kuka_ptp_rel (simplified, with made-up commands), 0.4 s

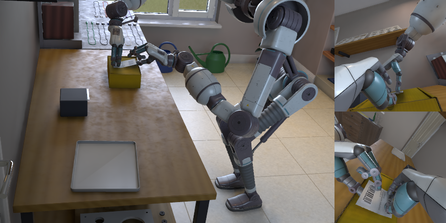R joints 134 39 -117 93 126 -39 -46, 772 -79 853, 1 1 -100, 20 98 1, 23, tips 22 36 153, 30 80 154, 6 80 154. L joints 52 22 -54 122 -51 -57 86, 692 -78 870, 82 -32 -48, -55 -19 -81, 19, tips 21 -28 152, 23 -81 155, 9 -54 90. Torso joints 355. Base. Camera 1028 1817 1633, -24 -85 -48, -97 22 9

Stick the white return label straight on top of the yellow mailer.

R: PTP_REL {A1 -0.01, A2 -0.03, A3 0.07, A4 -0.09, A5 0.04, A6 -0.09, A7 -0.02}
R: GRIP(24.8)
L: GRIP(15.4)
L: SET_thumb({thumb_x -0.3, thumb_y -3.1, thumb_z 1.1})
L: SET_middle({middle_x 0.0, middle_y 0.1, middle_z 2.3})
